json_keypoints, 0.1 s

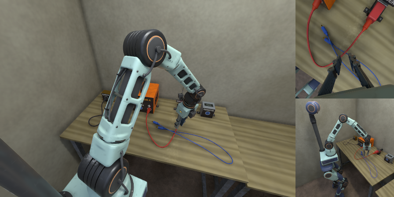R 491 -153 88, 10 16 -98, 83 -55 0, 29. Base. Camera -96 -191 700, 74 31 -60, 38 -93 -1
{"arm": {"points": [478.2, -171.7, 205.4, 470.5, -139.2, 87.6, 511.0, -166.2, 87.6]}, "base": [0.0, 0.0, 0.000]}

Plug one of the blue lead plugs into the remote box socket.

{"arm": {"points": [487.4, -121.5, 206.8, 477.5, -87.2, 89.6, 520.8, -109.3, 89.6]}, "base": [0.2, 0.1, 0.000]}
